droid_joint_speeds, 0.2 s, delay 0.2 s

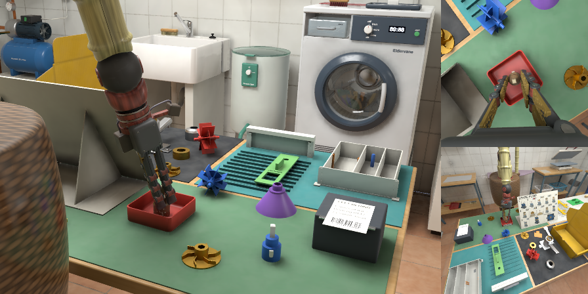R joints 24 -10 92 79 -59 6 -101, 415 -200 55, 20 -19 -96, -72 -70 -1, 31. Torso joints 367. Base. Camera -450 -507 491, 92 19 -34, 21 -98 2

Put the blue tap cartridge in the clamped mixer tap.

[-0.01, -0.01, -0.09, 0.10, 0.02, 0.00, -0.02, 0.76, 0.000, 0.000, 0.000, 0.00]
